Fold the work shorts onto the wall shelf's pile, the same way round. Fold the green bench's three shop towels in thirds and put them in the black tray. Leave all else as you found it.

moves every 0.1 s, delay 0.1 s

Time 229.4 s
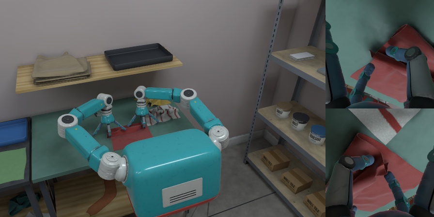C533 R471754594505598481523480405031t500477623i595500609m500521623r407500611e539701585 L421754574505598481477520595033t500523624i593500612m500477623r406500611e384700520

R502490496501502500500 L502490496501502501500i506500495
R501492496502504500500 L501492496502504501500
R502492496502506501500 L501492496503506500500
R502491495503507501500 L502491495503507500500i502500498
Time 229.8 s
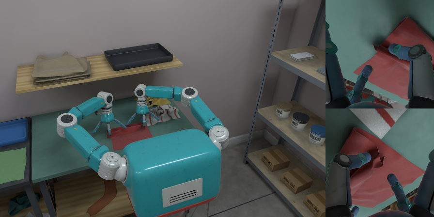C533 R471750593504598483519482404042t500472623i596500608m500528623r404500608e541698585 L421751572504598482480518596043t500528624i595500609m500472623r404500609e383697519

R503489493504509500500 L503489494504509501500
R503488492504511500500 L503487493504511501500
R503488491504513500500 L504487492504514500500
R504490490504515500500e509486499 L505489490504515500500i502500498
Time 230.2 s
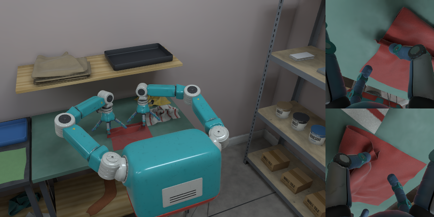C533 R472747590502599487507487401043t500472623i596500608m500528623r404500608e543695586 L422747570501599487492513599043t500528624i595500610m500472623r404500609e382696517

R503493487503516500500e508488499 L505494489503515500500
R504497486501515500500e506492500 L506497489502515499500
R504499487500515499500 L507500490501515499500
R503499487501516499500 L507499489501516500500
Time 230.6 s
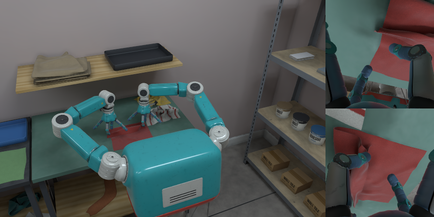C533 R474744585499600492482492402043t500472623i596500608m500528623r404500608e547690585 L425744566500600492518508598043t500528624i594500610m500472623r404500609e380694514

R504499486501516499500 L508499488501516500500
R504499486501515499500 L507499489501516499500
R503499486501515499500 L507499490501515499500
R503499486501516499500 L507499489501515499500
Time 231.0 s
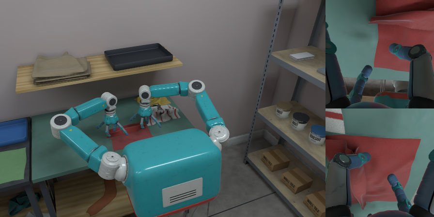C533 R475744580499600493462493408043t500472623i596500608m500528623r404500608e549688585 L428745562499600493539507592043t500528624i594500610m500472623r404500609e379694513

R504498486501516499500e503489496 L507499489501516499500
R504499487501516499500 L507499489501516499500
R504499487501515499500 L507499489501515499500
R504499486501515500500 L507499489502515499500
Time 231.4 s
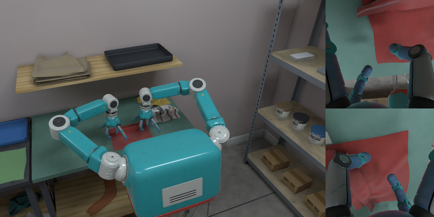C533 R476745575499600496441496420043t500472623i596500608m500528623r404500608e550684584 L430745557499600495559505580043t500528624i594500610m500472623r404500609e378695511

R503498486501516500500 L507499489502516500500
R503499486501516499500 L507499489501516500500
R504499487501515499500 L507499489501515499500e499498497
R504499486501515499500 L507499489501515499500
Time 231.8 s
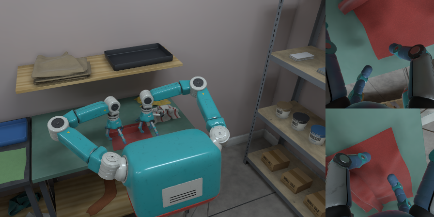C533 R478745569499600498423498436043t500472623i596500608m500528623r404500608e550681582 L433745553499600498577503564043t500528624i594500610m500472623r404500609e377696510

R503499487501515499500 L507498489501514499500
R503499488501513499500 L506499491501513499500
R502499490500511499500e498492495 L505499493501511500500
R502499492500509500500 L504499493501509500500
